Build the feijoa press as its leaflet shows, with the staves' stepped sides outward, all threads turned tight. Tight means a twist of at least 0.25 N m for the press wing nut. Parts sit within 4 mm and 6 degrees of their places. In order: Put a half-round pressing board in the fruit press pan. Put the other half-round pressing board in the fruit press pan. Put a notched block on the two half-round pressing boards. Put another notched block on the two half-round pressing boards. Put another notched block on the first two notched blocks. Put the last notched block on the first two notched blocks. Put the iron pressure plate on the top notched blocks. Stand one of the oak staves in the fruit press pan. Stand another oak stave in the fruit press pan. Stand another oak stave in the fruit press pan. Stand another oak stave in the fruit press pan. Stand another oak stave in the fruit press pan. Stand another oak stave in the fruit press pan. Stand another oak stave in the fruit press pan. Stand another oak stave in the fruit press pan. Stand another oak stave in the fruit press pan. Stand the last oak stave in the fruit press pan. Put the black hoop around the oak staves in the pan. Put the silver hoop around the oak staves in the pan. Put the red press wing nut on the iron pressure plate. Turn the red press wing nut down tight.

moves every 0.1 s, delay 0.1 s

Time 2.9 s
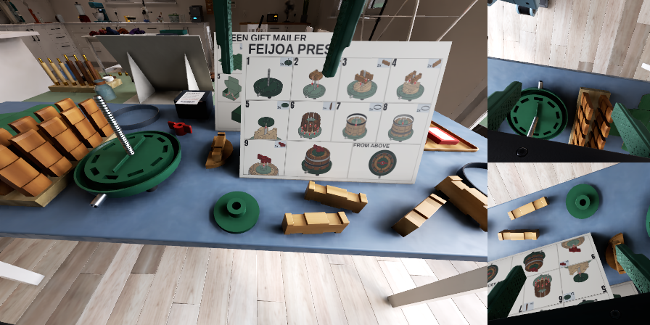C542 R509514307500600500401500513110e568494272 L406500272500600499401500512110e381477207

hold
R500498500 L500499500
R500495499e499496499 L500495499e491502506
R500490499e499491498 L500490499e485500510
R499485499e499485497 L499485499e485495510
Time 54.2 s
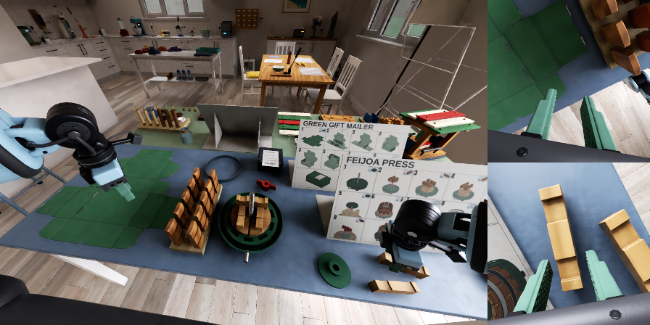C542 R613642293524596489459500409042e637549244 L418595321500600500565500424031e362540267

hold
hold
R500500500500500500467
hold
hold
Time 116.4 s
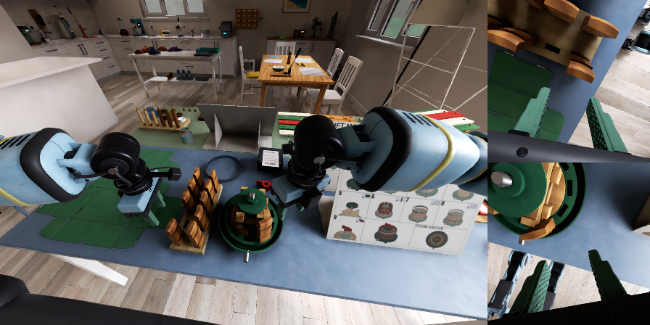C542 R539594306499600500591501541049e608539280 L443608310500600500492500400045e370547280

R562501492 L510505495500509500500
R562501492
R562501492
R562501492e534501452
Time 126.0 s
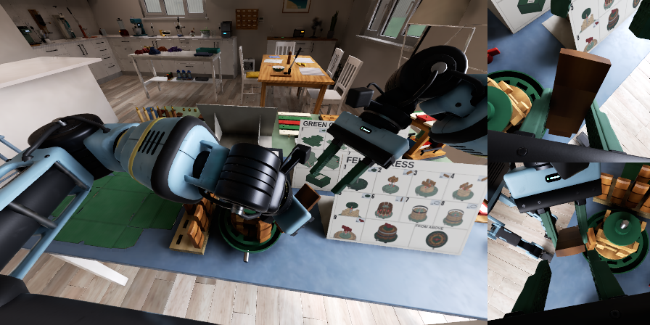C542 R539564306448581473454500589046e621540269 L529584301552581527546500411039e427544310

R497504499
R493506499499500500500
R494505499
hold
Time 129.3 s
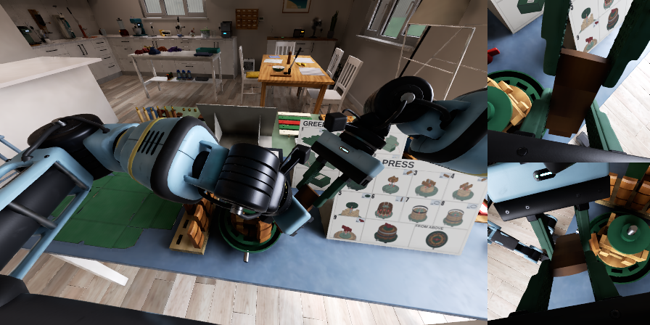C542 R533572303448581472454500589039e620544271 L529584301552581527546500411039e427544310

hold
hold
hold
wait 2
L495492497
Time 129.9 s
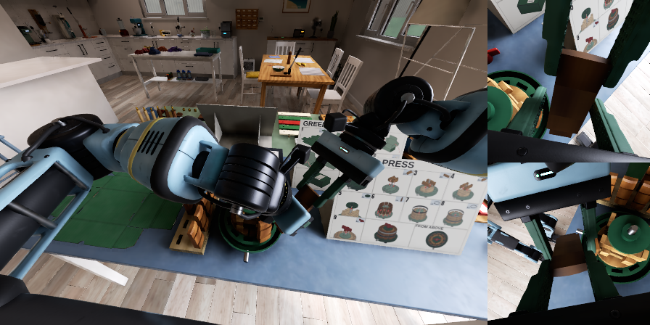C542 R533572303448581472454501589039e620544271 L529584301552581527546500411054e427544310

L488483494
L477470491
L466463489499500501500
L451475496498500504500e458481488
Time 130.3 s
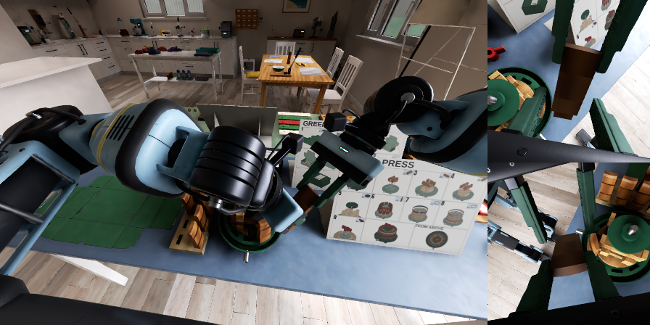C542 R533572303448580472454501589039e620544271 L520572298552582526546500411054e419538309

L440494505496500508500e446493484
L435509513495500510500e442503479
L435516516494500511500e443507475
L435518517494500511500
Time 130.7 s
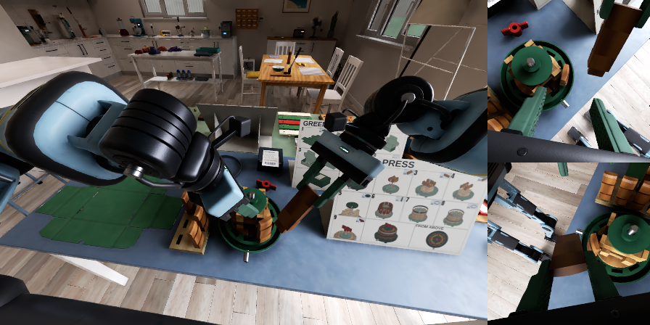C542 R533572303448581472454500589039e620544271 L494574302541589521546500411054e396538300

L435520516494500511500
L435519516495500511500
L435519517495500511500
L435518517495500511500
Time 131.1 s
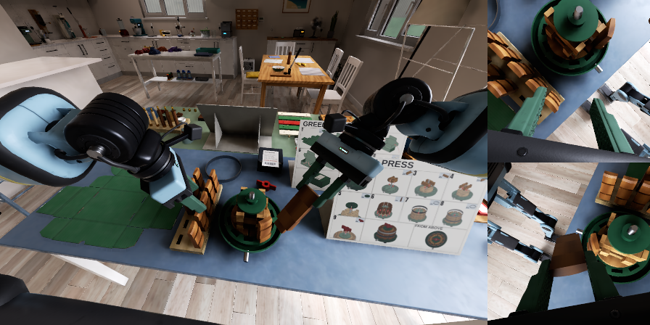C542 R533573303448581472454501589039e620544271 L462583310525596513546500411054e376543286

L435518517494500511500e472503469
L436518517495499511500e476503471
L437517517495499510500e481503474
L438517516495500510500
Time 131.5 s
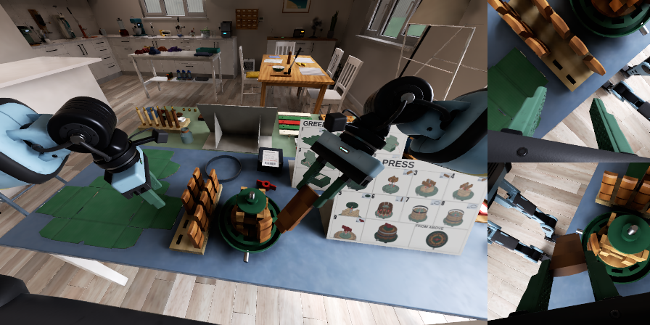C542 R533572303448581472454501589039e620544271 L438589316512599506546499411054e366544273

L441515515495500510500
L455512511497500508500
L472508507498500506500
L487504504
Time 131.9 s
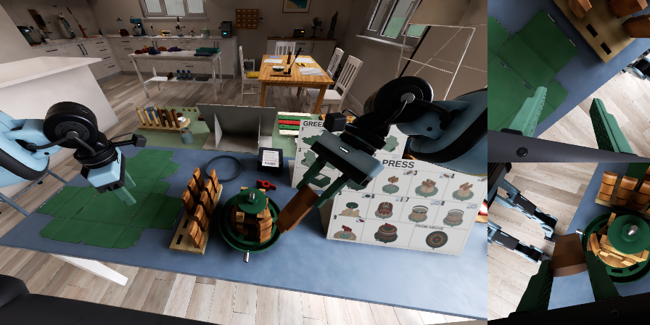C542 R533572303448581472454501589039e620544271 L418595321500600500546499411054e362545267

hold
hold
hold
hold
R498502510502498497500
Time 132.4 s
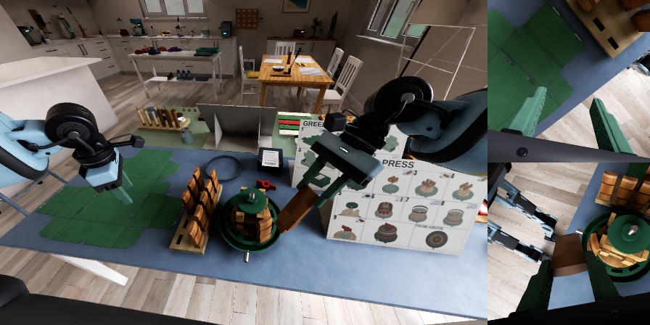C542 R533572304448581472454501589039e620544271 L417595321500600500546500411054e362545267

R496506522505495492500
R492511540509491485500
R490514554513489480500e450481536
R488516561516487478500e443479534
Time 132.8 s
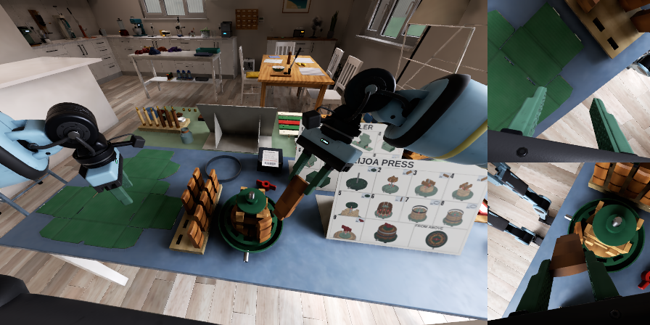C542 R530577319468592477444500583039e606539282 L417595321500600500546500411054e362545267

R488517562518487478500e441483529
R487524555517488481500e447493522
R486534543515490485500e457504516
R486546520509494491500e475514509
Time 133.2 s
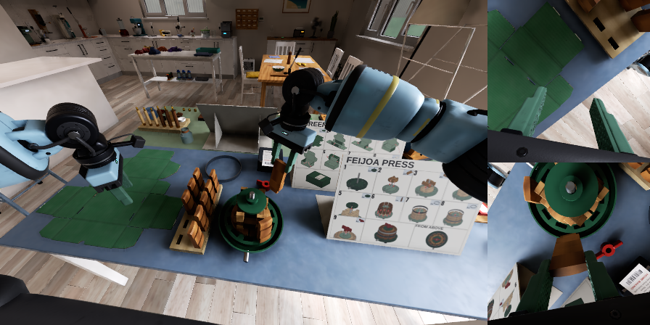C542 R523590343499600498429500570039e584536292 L418595321500600500546500411054e362545267

R487553499504498497500e492523504
R491545491
R494530493
R497514497
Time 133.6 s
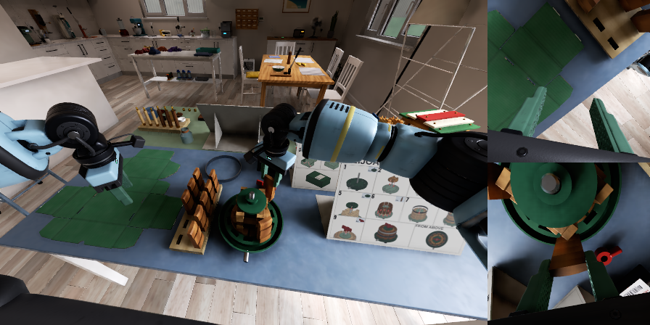C542 R520606340500600500429500570039e581544293 L417595321500600500546500411054e362545267

R498505498
hold
hold
R500500500
R499501500500500499500
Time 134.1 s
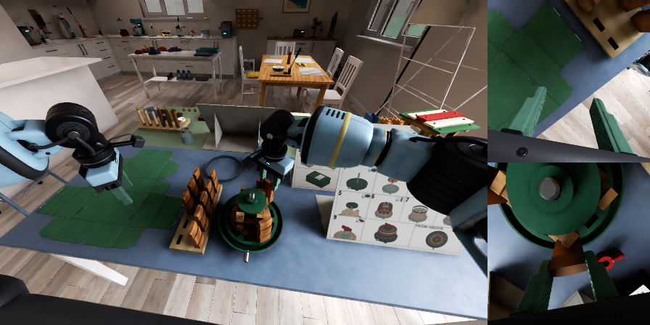C542 R520607340500600500429500570039e581545293 L417595321500600500546500411054e362545267

R498501500501500498500
R498502500501500497500
R498503500501500498500
R499505501501500499500
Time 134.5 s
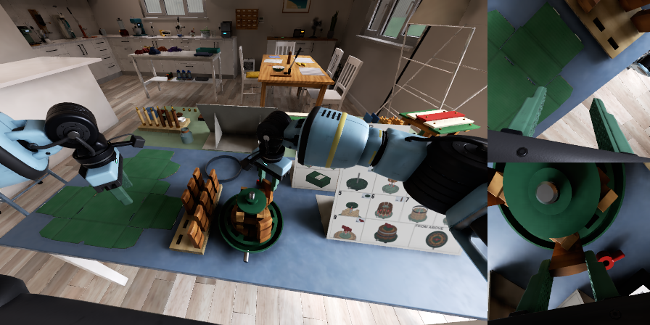C542 R519608340503600501429501570039e579545294 L417595321500600500546500411054e362545267

R499506500
R500506500
R500500500
hold
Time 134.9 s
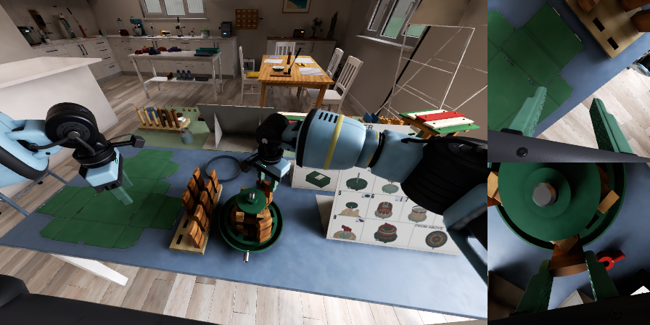C542 R519609340503600502429501570039e579545294 L417595321500600500546500411054e362545268

hold
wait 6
R500502500
R500504500
R500507500
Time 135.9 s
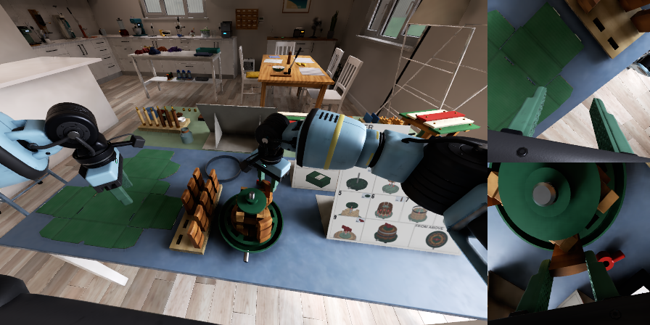C542 R519609340503600502429501570039e579545294 L417595321500600500546500411054e362545268

R500500500
hold
hold
hold
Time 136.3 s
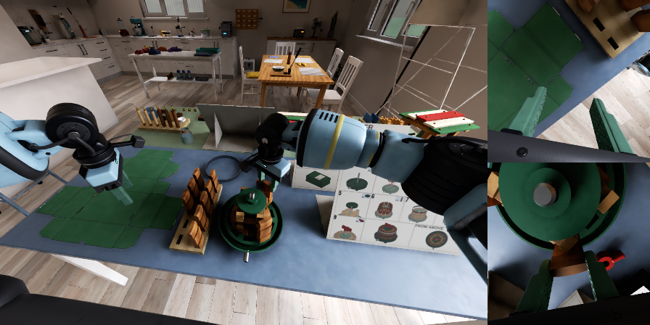C542 R519609340503600502429501570039e579545293 L417595321500600500546500411054e362545267

hold
hold
hold
R499500500499500501500
R499500500499499502500
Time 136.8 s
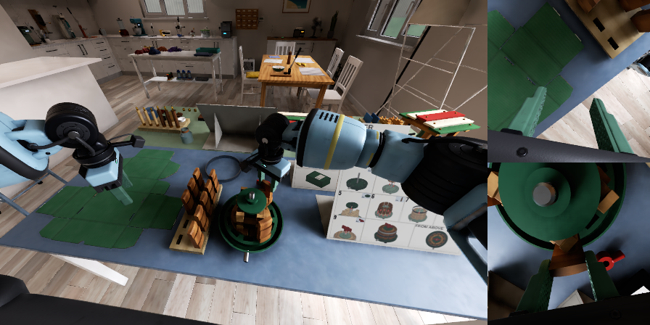C542 R519609340503600502429501570039e579545294 L417595321500600500546500411054e362545267

R500499500499499502500
R500498500499499502500
R500499500499499503500
R500499500499499503500
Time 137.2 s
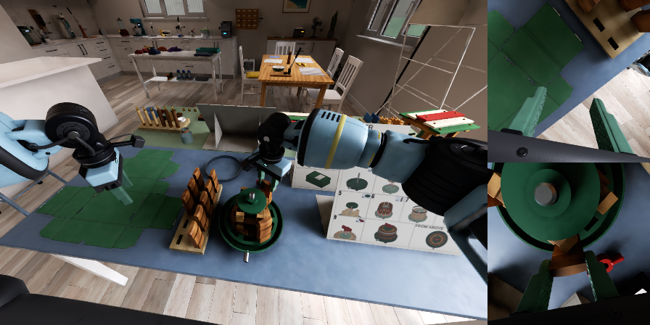C542 R518608340499600500428499569039e580546293 L417595321500600500546500411054e362545267

R500499500499499503500
R500500500499499502500
R499502500499499502500
R499503500
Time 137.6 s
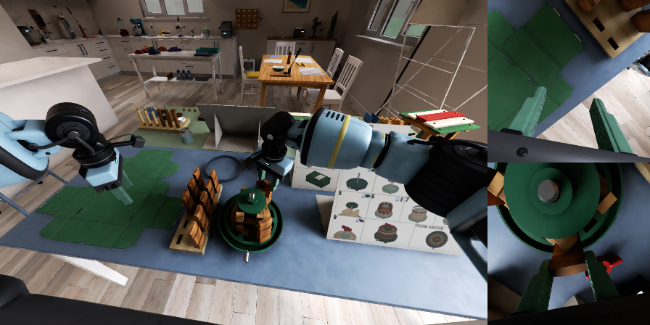C542 R518608340496600499427498568039e581547293 L417595321500600500546500411054e362545267

R499505499
R499506499
R500500500500500500500
R499500500
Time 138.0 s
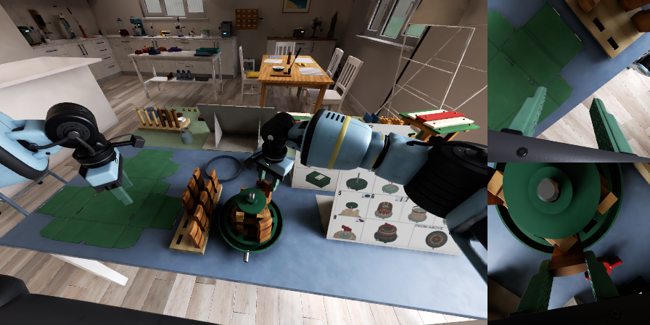C542 R518609340496600499427498568039e581547293 L417595321500600500546500411054e362546268

hold
hold
R500500499
hold
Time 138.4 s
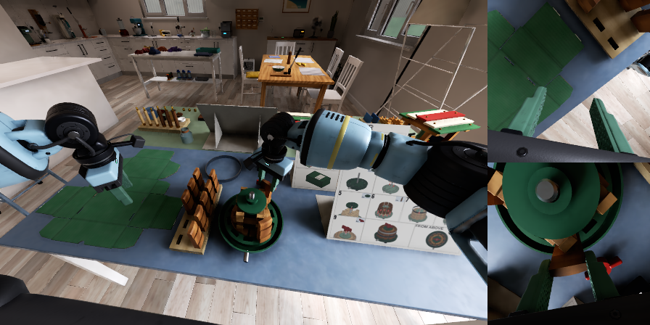C542 R518609340496600499426498568039e581547293 L417595321500600500546500411054e362545267

R499500499499500501500
R498499499
R497498498
R497500498
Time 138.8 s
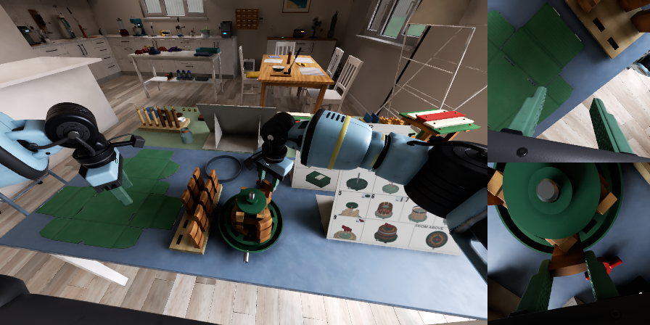C542 R518609340496600499427498568039e581547293 L417595321500600500546500411054e362545267

R497502499
R498505499
R500500500500500500500
R499500499500500501500
